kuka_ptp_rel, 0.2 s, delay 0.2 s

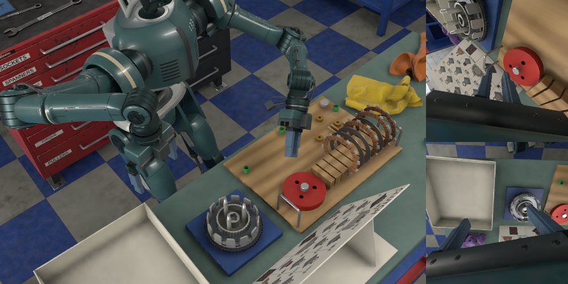R joints -7 118 26 105 -58 99 -155, 360 -389 1187, 0 0 -100, 0 100 0, 110. L joints 62 27 -62 97 72 -58 53, 529 -29 1003, 30 -69 -66, 22 73 -65, 20. Torso joints 416. Base. Camera 902 -828 2032, -43 51 -74, 81 59 -6

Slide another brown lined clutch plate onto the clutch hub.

R: PTP_REL {A1 -0.03, A2 0.06, A3 0.03, A4 0.00, A5 0.03, A6 -0.02, A7 0.02}
L: PTP_REL {A1 3.76, A2 1.81, A3 -2.28, A4 0.84, A5 -2.83, A6 -4.05, A7 -0.59}
